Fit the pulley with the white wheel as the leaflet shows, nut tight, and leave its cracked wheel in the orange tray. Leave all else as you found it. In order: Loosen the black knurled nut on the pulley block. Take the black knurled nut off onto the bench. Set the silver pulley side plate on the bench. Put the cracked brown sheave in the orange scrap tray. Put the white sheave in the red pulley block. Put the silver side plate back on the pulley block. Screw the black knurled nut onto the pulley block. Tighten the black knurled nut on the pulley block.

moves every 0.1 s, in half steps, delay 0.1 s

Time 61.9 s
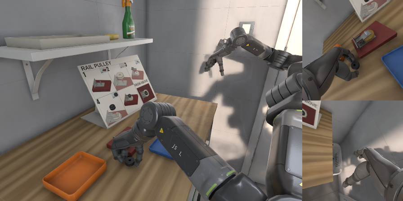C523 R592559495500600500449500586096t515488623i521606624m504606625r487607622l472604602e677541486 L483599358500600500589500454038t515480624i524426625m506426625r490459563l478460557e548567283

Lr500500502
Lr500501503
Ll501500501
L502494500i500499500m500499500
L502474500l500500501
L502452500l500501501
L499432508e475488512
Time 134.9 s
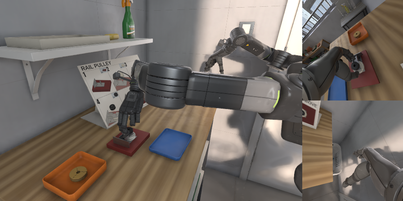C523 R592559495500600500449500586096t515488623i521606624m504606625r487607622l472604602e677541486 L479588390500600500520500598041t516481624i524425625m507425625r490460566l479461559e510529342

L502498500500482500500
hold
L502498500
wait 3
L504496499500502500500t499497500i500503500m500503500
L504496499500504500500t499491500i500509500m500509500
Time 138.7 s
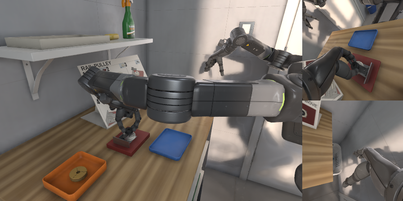C523 R592559495500600500449500586096t515488623i521606624m504606625r487607622l472604602e677541486 L479588389500600501402500480023t517473624i524435625m506435626r490458556l478458551e510531339

L504498501498622500500e496482583
L504498501498608500500e503474558
L505496503498588500500
L504496501498556500500e502484524
hold
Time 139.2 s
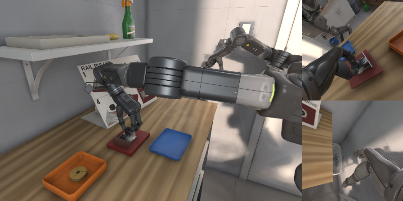C523 R592559495500600500449500586096t515488623i521606624m504606625r487607622l472604602e678540486 L479588389501600501418500557023t517472624i524435625m506434626r490457556l478458550e510528350

Lt495487496
hold
hold
Lt498492498i499504499m500504498
L507496503498498502500t500499500i500501500m500501500
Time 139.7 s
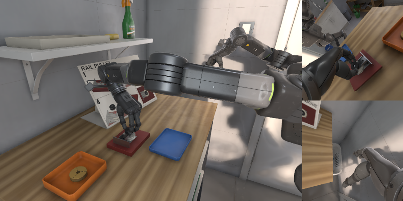C523 R592559495500600500449500586096t515488623i521606624m504606625r487607622l472604602e677541487 L479588389501600501425500566023t516472624i524435625m506434626r490457556l478458550e510526351

L507496503498496502500t501501500i500499500m500499500
L504496501498490500500t500501500i500498500m500499500
L504492499498472500500t499502500i500498500m500498500
L504488499498446500500t499502500i500498500m500497500
L504488497498414502500t499507500i499493500m500492500r500502502l500501502e498508472
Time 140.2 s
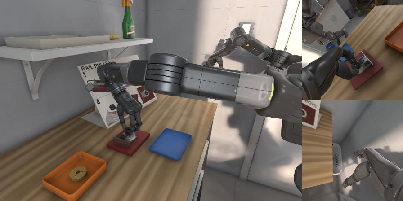C523 R592559495500600500449500586096t515488623i521606624m504606625r487607622l472604602e678541487 L480588390501600500420500560027t517474624i525432626m506432626r490457556l478458550e510527351

L501494496500388500500t499506500i499492500r500503504l500501503e500510447
L501496496500370500500t499505500i499495500r500502507l501502506
L502496498500366500500t499502500l500500504
L504496497500366500500r500500503l500500502
L504496497500368500500r500500502l500500502
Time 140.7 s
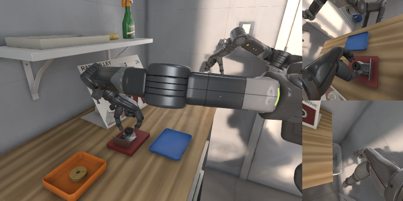C523 R592559495500600500449500586096t515488623i521606624m504606625r487607622l472604602e677541486 L479587390500600499407500464042t516481624i524424626m506424626r490460563l478460556e511531330

L504496499502368500500r500500502
L504496499502368502500r500500502
L504496499502374502500r500500502l500500502
L504496499500382502500
L504496501500388502500l501500501
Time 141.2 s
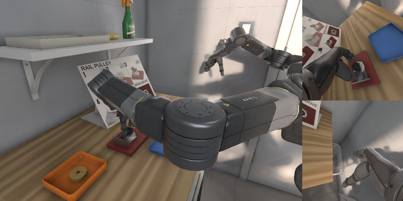C523 R592559495500600500449500586096t515488623i521606624m504606625r487607622l472604602e678541486 L480587389500600499476500403042t516482624i524425626m506424626r490460565l478460558e519541308

L502496502500394502500l501501501e532530459
L502496502502396502500
L502496500502398502500
L504498499500396500500
L502496500500394500500
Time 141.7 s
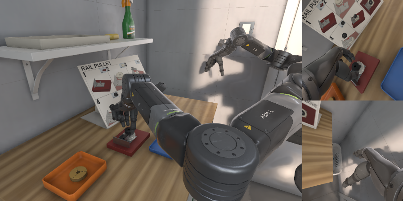C523 R592559495500600500449500586096t515488623i521606624m504606625r487607622l472604602e677541486 L480587389500600500559500419042t516482624i524425626m506424626r490460566l479461560e525547299

L502496502500388500500
L502496502500380502500
L502498502498372500500
L502498500498368500500e446448611
L502498500498366500500e453442620
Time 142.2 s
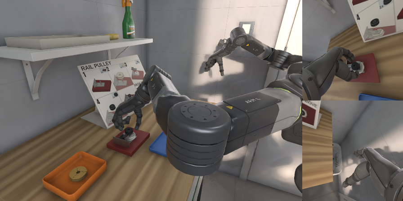C523 R592559495500600500449500586096t515488623i521606624m504606625r487607622l472604602e677541486 L480587390500600501600500499042t516482624i524425626m506424626r490460566l479461560e518540310

L502494498498366500500
L502494498498366498500e473458619
L504498499498372498500
L502502500496392499500e490480584
L504504499498420498500
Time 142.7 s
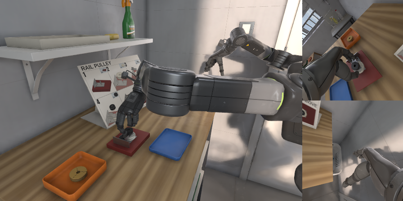C523 R592559495500600500449500586096t515488623i521606624m504606625r487607622l472604602e677541486 L479587390500600501548499588042t516482624i524425626m506424626r490460566l479461560e510530336

L504502497500456500500e498490531
L504498497500482500500
hold
hold
hold
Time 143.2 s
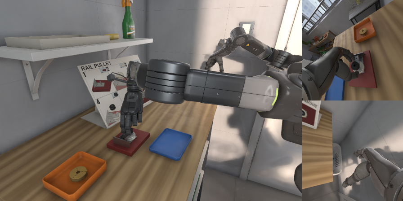C523 R592559495500600500449500586096t515488623i521606624m504606625r487607622l472604602e677540486 L480588389500600500512500599042t516482624i524425626m506424626r490460566l479461560e510528343

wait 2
L504498499500502500500t499496500i500505499m500505499
L502498500500504500500t499491500i500510499m500510499
L502498502500506500500t500498500i500501500m500502500
L502496500500506500500t501494499i500502500m500502499r500500498l500500499
L504496499500506500500t500498500i500502500m500503500r499500500l500499500
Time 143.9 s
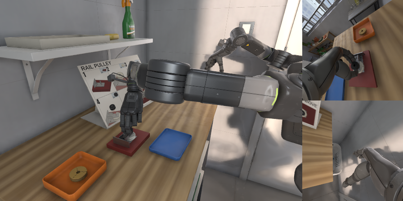C523 R592559495500600500449500586096t515488623i521606624m504606625r487607622l472604602e677541486 L480588390500600499515500599029t515476624i524431625m506431625r490460566l479461560e510528343

L502496500500508500500t500497500i500504500r499500500
L502498500500526500500t500498500i500504500r500500501
L502498500502548500500t500496500i500499500m500499500
L502498500502580500500t500496499i500502499m500502499r500500499l500500499
L502498500500604500500t500491498i499505499m500505498r500500497l500500497e508512428
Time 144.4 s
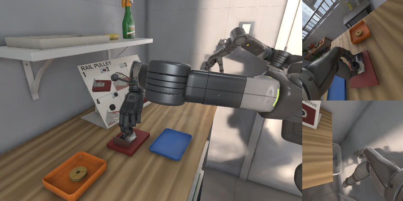C523 R592559495500600500449500586096t515488623i521606624m504606625r487607622l472604602e677541486 L480588390500600500531500595026t515473624i524432625m506433625r490460566l479460560e510528340

L502498500500618502500t501488497i499508499m500508498
L502498500500622502500m500507498r500500497l501499497
L502498500502622500500t501487497i499507498m500507498r500500497l501499498
L502498502500624500500l501499498
L504498501500624500500r500500497l500500498
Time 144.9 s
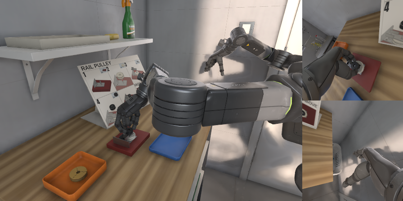C523 R592559495500600500449500586096t515488623i521606624m504606625r487607622l472604602e677540486 L480588389500600500595500533023t515472624i523433625m506434625r490460562l479460556e514534319

L504498501500622502500l500500498e552560412
L504498501502616500500r500499497l500500498
L502498502502612500500
L502498500502608500500r500499498l500499498
L502498500502604502500
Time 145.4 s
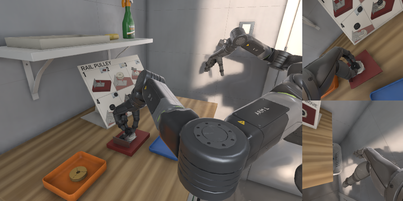C523 R592559495500600500449500586096t515488623i521606624m504606625r487607622l472604602e677541487 L480588389501600499580499440023t514472624i523434625m505434625r490459558l478459553e524546300

L502498500502602502500
L502498502502602502500t502486496r500499499l500500499
L502498502502604500500
L502498502500608500500
L504498501500614500500
